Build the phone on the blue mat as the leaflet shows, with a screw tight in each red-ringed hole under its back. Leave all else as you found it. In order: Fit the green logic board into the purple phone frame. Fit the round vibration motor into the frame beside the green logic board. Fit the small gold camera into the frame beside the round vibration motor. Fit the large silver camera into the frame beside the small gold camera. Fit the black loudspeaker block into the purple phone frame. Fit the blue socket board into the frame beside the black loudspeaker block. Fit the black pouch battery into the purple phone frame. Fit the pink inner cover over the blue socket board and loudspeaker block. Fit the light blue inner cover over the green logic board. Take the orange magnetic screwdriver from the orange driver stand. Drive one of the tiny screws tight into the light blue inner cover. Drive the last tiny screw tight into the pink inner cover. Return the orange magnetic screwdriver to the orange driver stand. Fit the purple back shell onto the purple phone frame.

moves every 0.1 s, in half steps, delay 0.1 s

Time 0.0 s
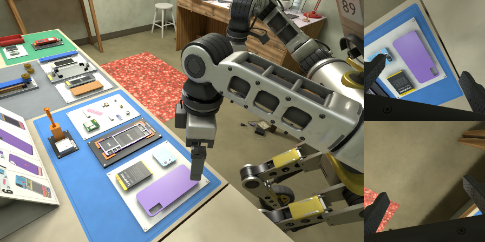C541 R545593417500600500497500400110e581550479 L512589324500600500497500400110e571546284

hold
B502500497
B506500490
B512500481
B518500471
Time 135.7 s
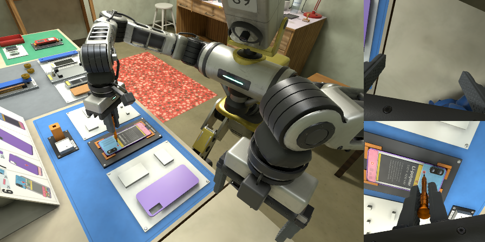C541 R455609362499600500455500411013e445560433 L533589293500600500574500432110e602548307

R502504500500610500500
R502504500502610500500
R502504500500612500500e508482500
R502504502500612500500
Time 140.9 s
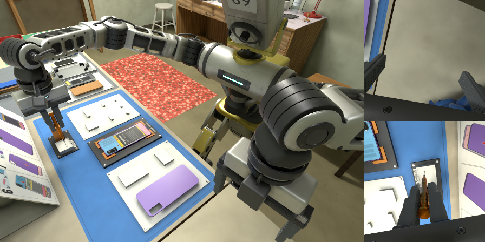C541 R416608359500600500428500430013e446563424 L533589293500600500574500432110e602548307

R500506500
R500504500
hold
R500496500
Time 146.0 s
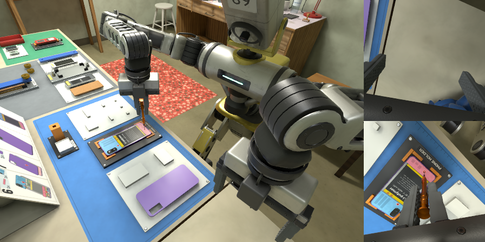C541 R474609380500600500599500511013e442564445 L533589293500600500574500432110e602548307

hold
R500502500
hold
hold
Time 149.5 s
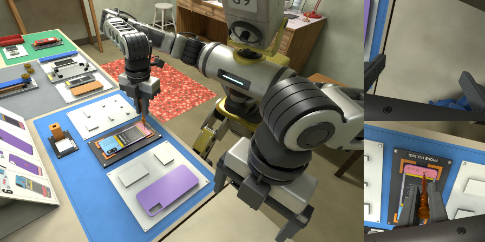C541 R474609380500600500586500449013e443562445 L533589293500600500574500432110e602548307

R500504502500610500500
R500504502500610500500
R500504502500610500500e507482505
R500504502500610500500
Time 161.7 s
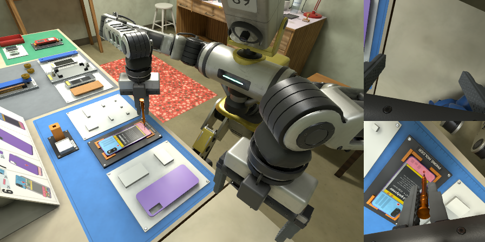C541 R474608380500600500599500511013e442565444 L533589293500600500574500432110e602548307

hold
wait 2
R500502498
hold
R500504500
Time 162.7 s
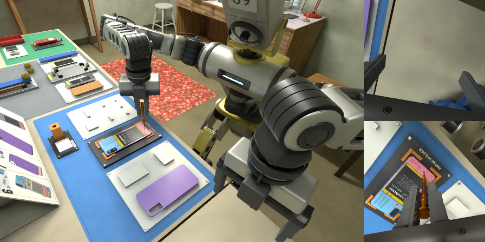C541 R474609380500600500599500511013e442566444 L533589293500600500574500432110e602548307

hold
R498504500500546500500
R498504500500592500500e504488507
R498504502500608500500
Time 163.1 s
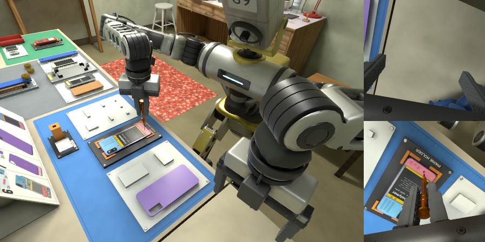C541 R474609380500600500599500488013e442566444 L533589293500600500574500432110e602548307

R498504502500610500500
R498504502500612500500e504484507
R498504502502612498500
R498504502500612498500
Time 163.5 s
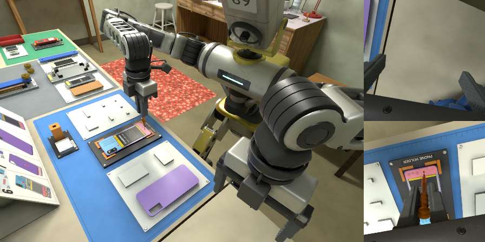C541 R473609380500600500557500418013e443562445 L533589293500600500574500432110e602548307

R500504502500610500500e506484507
R500504502500610500500
R500504502500610500500
R500504502500610500500e507482505
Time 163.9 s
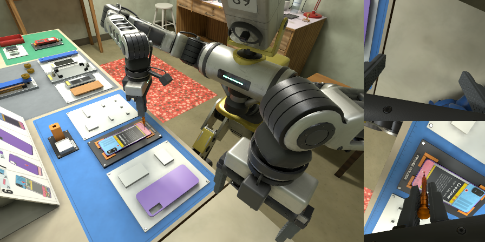C541 R473609381500600500488500401013e444559447 L533589293500600500574500432110e602548307

R500504502500610500500
R502504502500612500500
R502504502500612500500e509480502
R502504502500610500500
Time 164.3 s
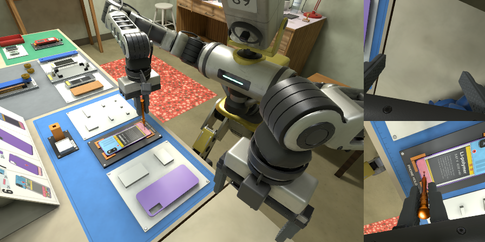C541 R474609381500600500418499443013e445556447 L533589293500600500574500432110e602548307

R500504500500610498500
R500504500502610498500e511480502
R502504500502610500500
R502504500500610500500
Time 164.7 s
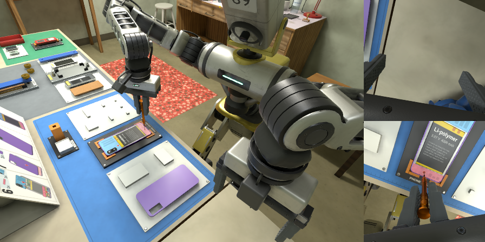C541 R474609381500600500405500532013e447551448 L533589293500600500574500432110e602548307

R502504500500610500500e513478503
R502504500500610500500
R502504500500610500500
R500504500500612500500e515474501
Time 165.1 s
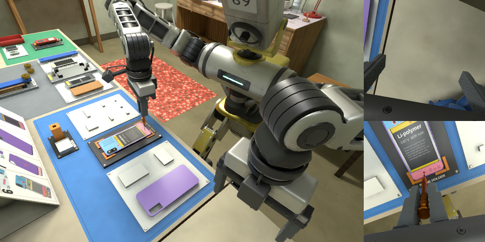C541 R474609381499600500460500592013e450546449 L533589293500600500574500432110e602548307

R500504500500612500500
R500504498500610500500
R500504498500602498500e520474498
R500500500500564498500
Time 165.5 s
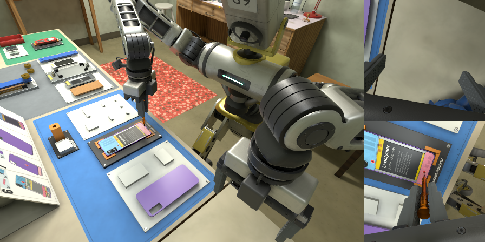C541 R474609381499600500532500595013e454541449 L533589293500600500574500432110e602548307

R500496500500514500500
R500494500500458500500
R500496502500412500500
R500498502500394500500
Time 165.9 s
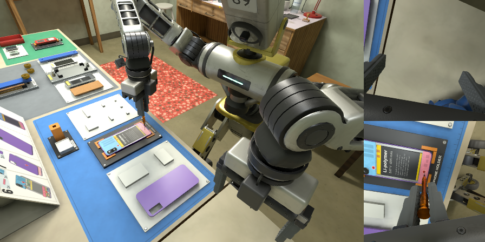C541 R474608381500600500536500593013e455539449 L533589293500600500574500432110e602548307

R500500500500392500500
R500500500500392500500e487520498
R498500502500390500500
R500500502500390500500
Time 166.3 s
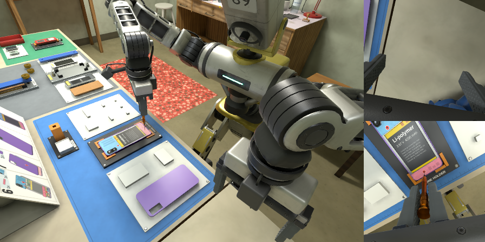C541 R474608381500600500456500590013e451545449 L533589293500600500574500432110e602548307

R500500500500390500500
R500500500500390500500e489518498
R498500500500392500500
R498500500500392500500
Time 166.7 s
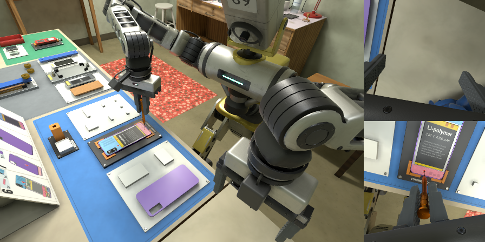C541 R474608381500600500404500527013e448550448 L533589293500600500574500432110e602548307

R498500500500390500500e491518498
R498500500500390500500
R500500498500390500500
R500500498500390500500e493516495
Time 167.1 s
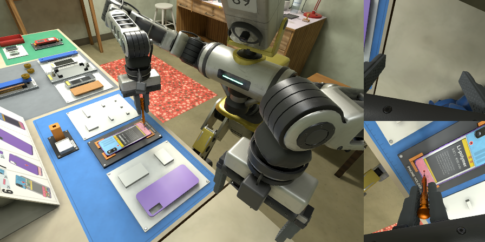C541 R474608381500600500416500447013e446555448 L533589293500600500574500432110e602548307

R500500500500390500500
R500500500500392500500
R500500498500392500500e495514495
R500500498502390500500
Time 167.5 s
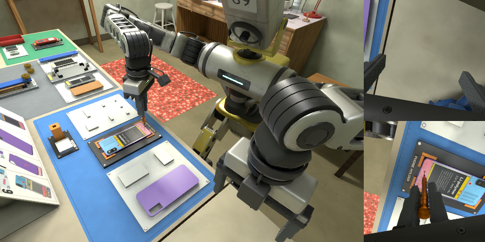C541 R474608381500600500473500404013e444559447 L533589293500600500574500432110e602548307

R500500500502390500500e495512495
R500500498500390500500
R500500498500390500500
R502502500500390500500e497514495
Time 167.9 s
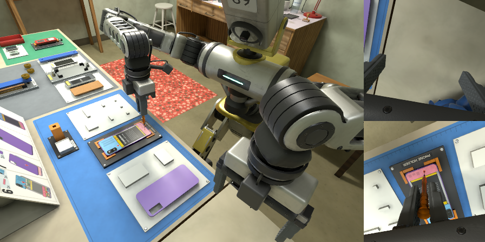C541 R473608381500600500562500421013e443562445 L533589293500600500574500432110e602548307

R502500500500390500500
R502500500500390500500
R500502500500398500500e497512495
R500502500500438500500
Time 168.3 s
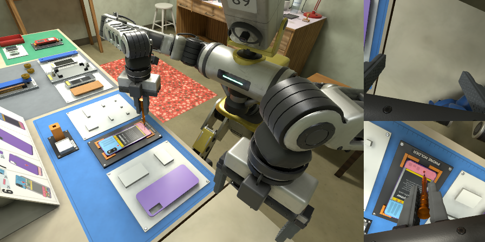C541 R474608380500600500600500493013e442566444 L533589293500600500574500432110e602548307

R500500500500478500500
hold
hold
R500502500
R500504500
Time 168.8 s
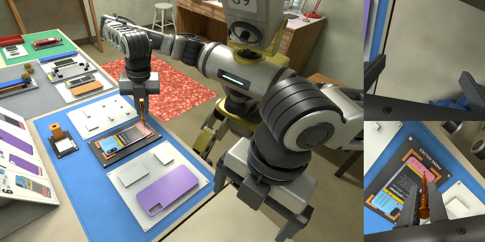C541 R474608380500600500599500512013e442566444 L533589293500600500574500432110e602548307

R500506500
R500506500
hold
hold
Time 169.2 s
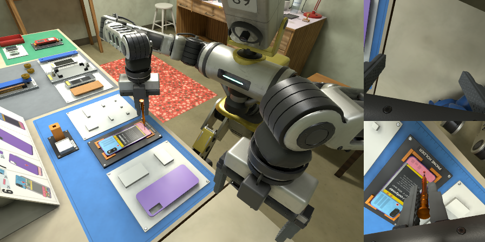C541 R474609380500600500599500511013e442567444 L533589293500600500574500432110e602548307

R500504500500546500500
R500504500500594500500e503488505
R500504502500610500500
R498504502500610500500
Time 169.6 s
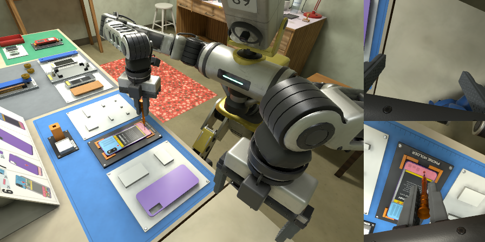C541 R474609380500600500594500467013e442565444 L533589293500600500574500432110e602548307

R498504502500610498500e504486509
R498504502500612498500
R500504502502612500500
R500504502502610500500e506484501
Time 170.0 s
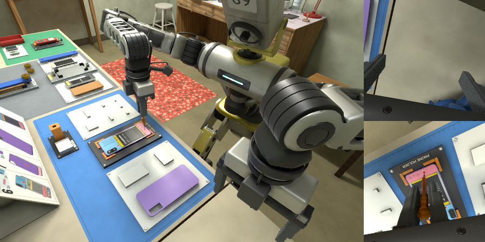C541 R473609381500600499539499408013e443562446 L533589293500600500574500432110e602548307

R500504502500610500500
R500504502500612500500
R500504502502612500500e507482503
R500504502502612500500
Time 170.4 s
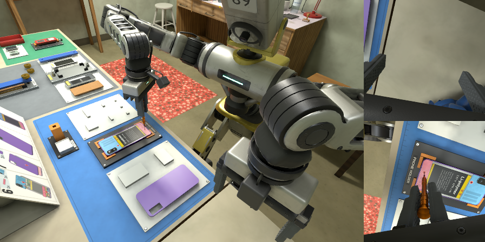C541 R474609381500600499468499405013e444559447 L533589293500600500574500432110e602548307

R500504502500610500500
R500504502500610500500e509480504
R502504500500612500500
R502504500500612500500
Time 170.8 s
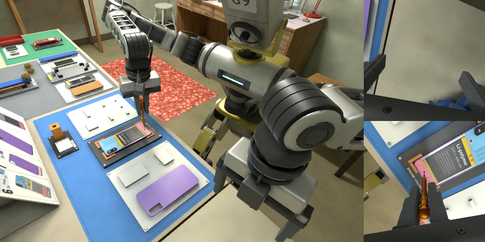C541 R474609381500600500405500470013e445555448 L533589293500600500574500432110e602548307

R502504500500610500500e509480502
R502504500500610500500
R502504500502612500500
R500504500500612498500e513478502
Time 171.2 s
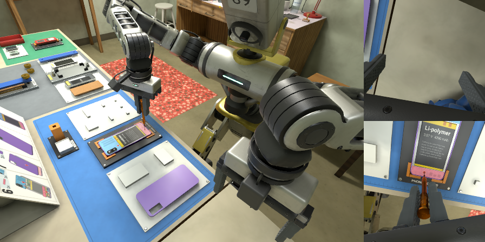C541 R474609381499600500414499551013e447551448 L533589293500600500574500432110e602548307

R500504500500612498500
R502504500500610500500
R502504500502610500500
R500504500500612500500e518474500
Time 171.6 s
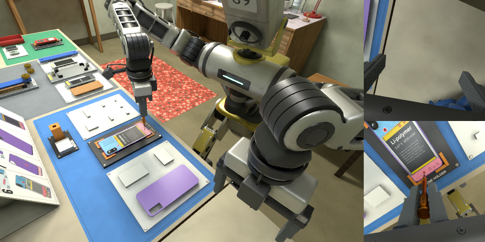C541 R474609381500600500480500598013e450546448 L533589293500600500574500432110e602548307

R500504500500612500500
R500504500500604500500
R500500500500564500500
R500496500502516500500
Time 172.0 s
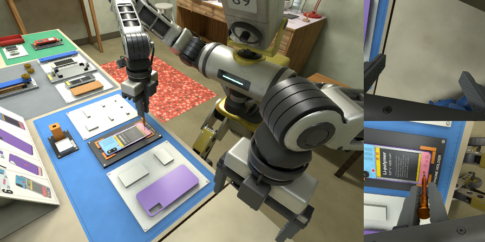C541 R474609381500600500554501584013e454541449 L533589293500600500574500432110e602548307

R500494500502458500500
R500496500500412500500e488516500
R500498500500394498500
R500498502500392500500
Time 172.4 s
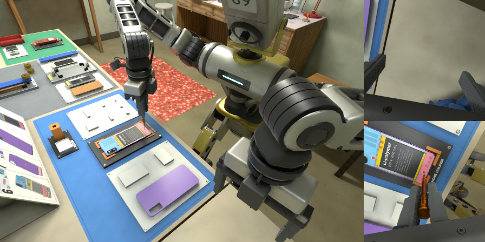C541 R474608381500600500526500597013e453542449 L533589293500600500574500432110e602548307

R500500500500392500500
R500500500500390500500e488520500
R498500502500390500500
R500500502500392500500
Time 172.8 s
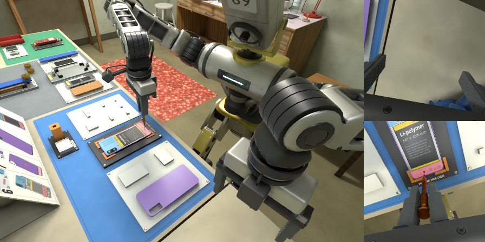C541 R474608381500600500446500584013e449548448 L533589293500600500574500432110e602548307

R498500500500392500500e489518498
R498500500500390498500
R500500500500390498500
R500502500500390500500e493516497
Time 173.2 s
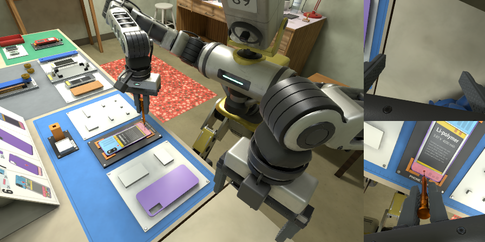C541 R474608381500600500401500517013e447552448 L533589293500600500574500432110e602548307

R500500498500390500500
R498500498500390500500
R498500500500392500500e493516495
R500500500500392500500
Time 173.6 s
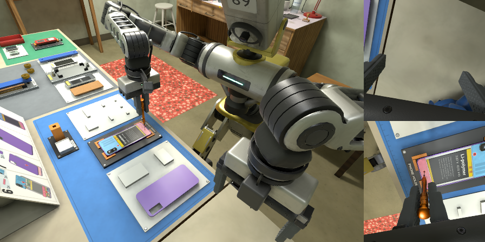C541 R473608381500600500428500430013e445557447 L533589293500600500574500432110e602548307

R500500498500390500500
R500502498500390500500e495514495
R500500500500390500500
R500498500500390500500
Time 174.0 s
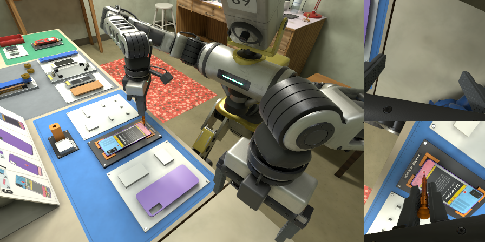C541 R474608381500600500504500400013e443560446 L533589293500600500574500432110e602548307

R500500498500390500500e495514495
R500500498500390500500
R502500500500390500500
R502502500500392500500e497514495
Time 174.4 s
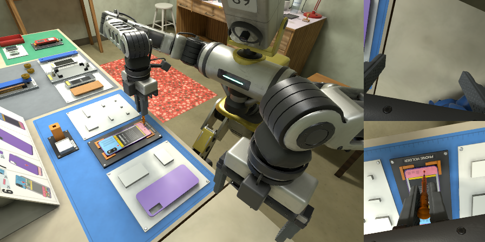C541 R474608380500600500577500436013e442564445 L533589293500600500574500432110e602548307

R502502500500392500500
R502502500500398500500
R500500500500436500500e499504496
R500500500500478500500
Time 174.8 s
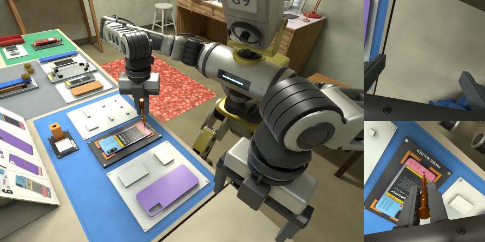C541 R474609380500600500600500501013e441567444 L533589293500600500574500432110e602548307

hold
hold
R498502500500500500500
hold
R500502500
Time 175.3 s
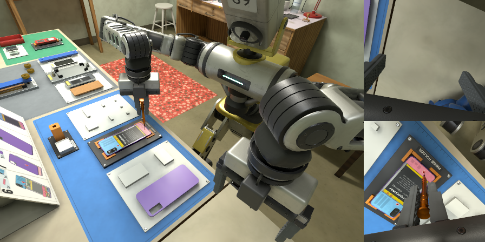C541 R474609380500600500599500511013e441567444 L533589293500600500574500432110e602548307

R500502500
R500504500
R500506500
hold
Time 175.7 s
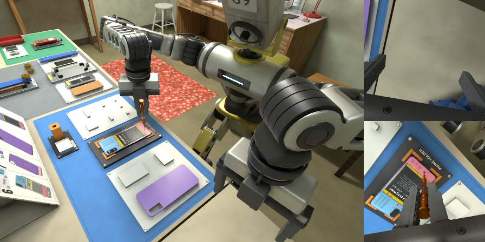C541 R474609380500600500599500511013e441567444 L533589293500600500574500432110e602548307

hold
R500504500500546500500
R500504500500592500500
R500504500502608500500e505484503
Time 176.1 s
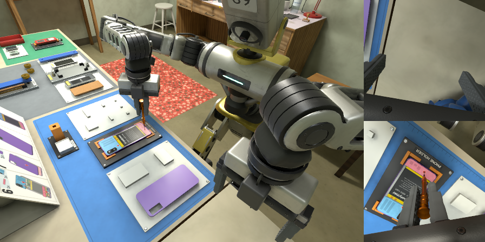C541 R474609380500600500599500487013e441567444 L533589293500600500574500432110e602548307

R498504500502610500500
R498504502500612500500
R500504502500612500500e504486507
R500504502500610500500
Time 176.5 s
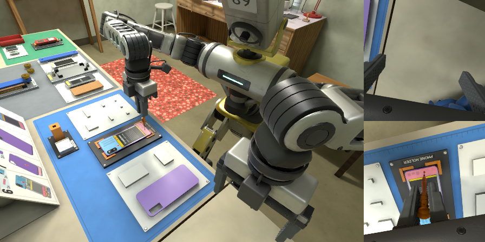C541 R473609381500600500557500418013e442564445 L533589293500600500574500432110e602548307

R500504502500610500500
R500504502500612500500e506484507
R500504502500612500500
R500504500500610500500
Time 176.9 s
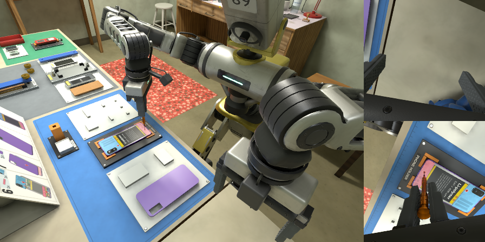C541 R474609381500600500478500403013e443561446 L533589293500600500574500432110e602548307

R500504500500610500500e505484505
R500504502500612500500
R500504502500612500500
R500504500500612500500e509478504
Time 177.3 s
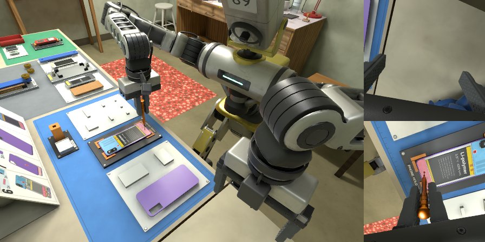C541 R474609381500600500413500451013e445557447 L533589293500600500574500432110e602548307

R502504500500610500500
R502504500500610500500
R500504500500612500500
R500504500500612500500e511478502
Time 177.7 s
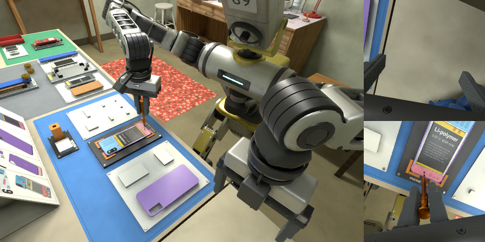C541 R474609381500600500402500522013e446553448 L533589293500600500574500432110e602548307

R500504500502610500500
R500504500502610500500
R500504500500612500500e515476501
R500504500500612500500
